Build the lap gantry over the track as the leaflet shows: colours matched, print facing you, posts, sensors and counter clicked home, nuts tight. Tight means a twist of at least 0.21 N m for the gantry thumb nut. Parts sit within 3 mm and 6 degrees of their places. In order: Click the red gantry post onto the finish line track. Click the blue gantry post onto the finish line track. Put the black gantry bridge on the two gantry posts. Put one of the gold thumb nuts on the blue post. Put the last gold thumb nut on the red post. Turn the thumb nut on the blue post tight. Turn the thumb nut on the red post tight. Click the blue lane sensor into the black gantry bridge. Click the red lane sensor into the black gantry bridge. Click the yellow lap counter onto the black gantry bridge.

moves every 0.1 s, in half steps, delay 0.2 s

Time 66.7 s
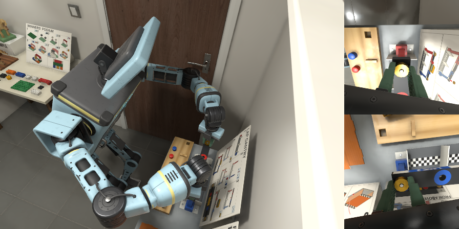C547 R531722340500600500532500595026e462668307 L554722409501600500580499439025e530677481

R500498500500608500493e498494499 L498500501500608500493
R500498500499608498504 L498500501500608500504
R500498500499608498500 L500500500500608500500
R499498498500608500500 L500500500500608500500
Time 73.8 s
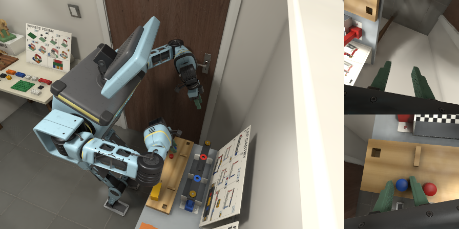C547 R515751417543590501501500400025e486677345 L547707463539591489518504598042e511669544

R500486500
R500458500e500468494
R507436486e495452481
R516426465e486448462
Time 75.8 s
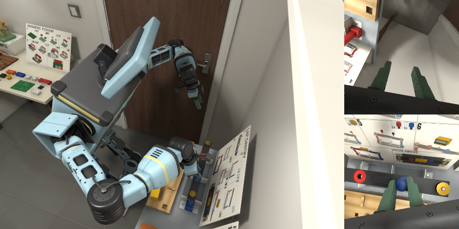C547 R539715360543590501500501400022e460658307 L547708463540591489518504598042e511669544

R500500500
hold
R498504499
R495508497501498502500
R496512499
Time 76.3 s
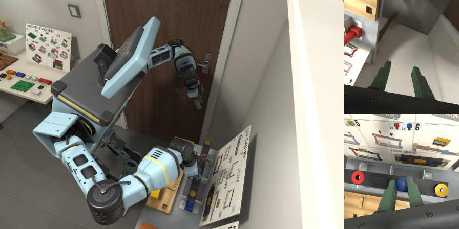C547 R539715360544590500500500400022e460658307 L547707463540591489518504598042e511669544

R500514500500500500500
R500518500
R498518501
R500512500
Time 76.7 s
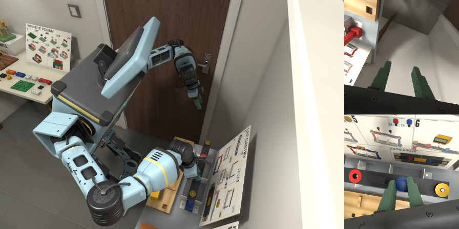C547 R539717359543590501501500400022e460659306 L547707463540591489518504598042e511669544

hold
hold
hold
R500508500
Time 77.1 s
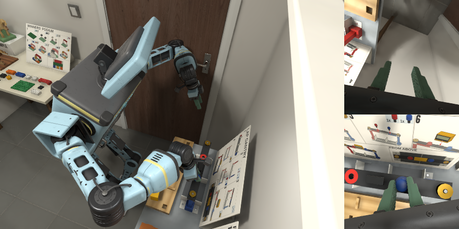C547 R539720359543590501501500400022e460661306 L547707463540591489518504598042e511669544

R500518500
R500524500
R498532501
hold
R498528501
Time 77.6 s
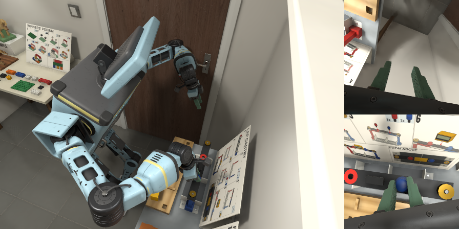C547 R539721359544590501501500400022e460661306 L546707463540591489518504598042e511669544

R498514501
R498500501
R498496501
hold
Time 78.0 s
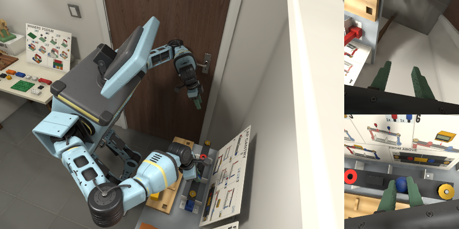C547 R539721359545590500501500400022e460662306 L547708463540591489518504598042e511669544

hold
hold
R498496501500500500521
hold
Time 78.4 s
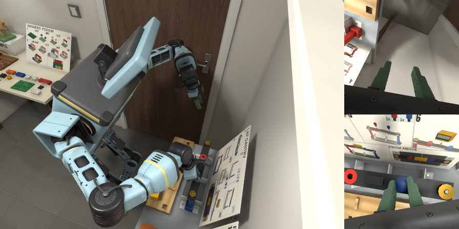C547 R539721359543590501501500400022e460661306 L547707463540591489518504598042e511669544

hold
hold
R500496500
R493478504e496484499
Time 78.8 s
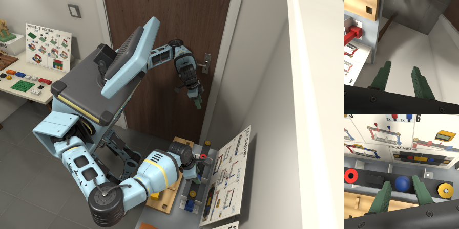C547 R538720359543590501501500400043e460661306 L547707463540591489518504598042e511669544

R483460513e494472500
R468474537e502478506
R456502561e514490515
R453522572
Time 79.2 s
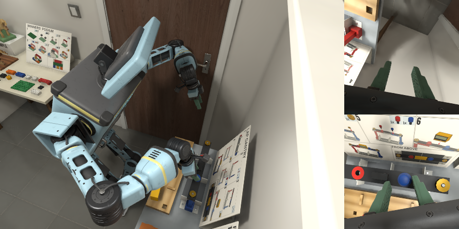C547 R536715362543590501501500400043e459658306 L547707463540591489518504598042e511669544

R455530574501500502500
R455536574
R455540574
R457544571
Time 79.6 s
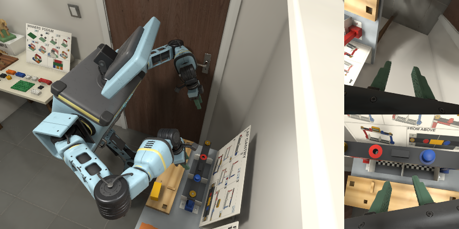C547 R526720377543590501501500400043e464658310 L547707463540591489518504598042e511669544

R458546569e541516545
R460550567501498502500
R461550564
R467546554
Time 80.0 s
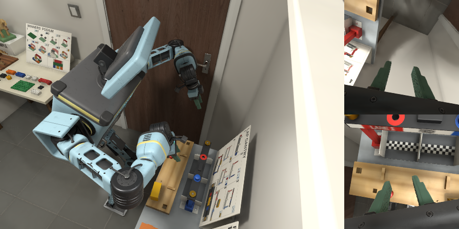C547 R517729393543590501501500400043e473662319 L547707463540591489518504598042e511669544

R474536544500500500500
R486522524
hold
hold
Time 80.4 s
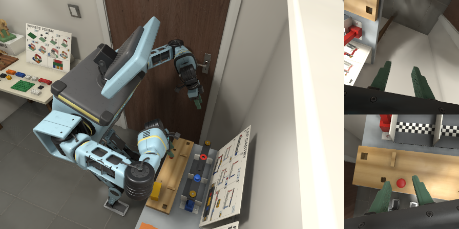C547 R510739404542591501501500400043e480668329 L547707463540591489518504598042e511669544

hold
R501510502500500500492
R503522503
R503532503
